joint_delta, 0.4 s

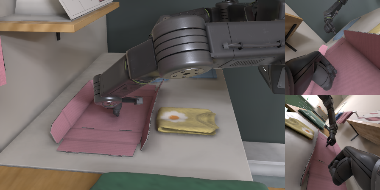R joints 71 75 -80 112 123 -39 -52, 467 -206 75, 13 30 -95, 36 87 33, 0, tips 18 37 68, 14 40 105, 5 36 62, -8 34 56, -19 32 50. L joints 98 34 -126 89 -5 25 87, 532 39 12, 6 -33 -94, -16 93 -33, 0, tips 18 -37 67, 14 -40 105, 5 -36 62, -8 -34 56, -19 -32 51. Torso joints 617. Base. Camera 326 925 429, 13 -92 -37, -99 -14 -1

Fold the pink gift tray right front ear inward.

R449602486635487563492500t499501500i500500500m500500500r500500500l500500500 L493496499492499499497500t500500500i500499500m500500501l499500500 B500500500
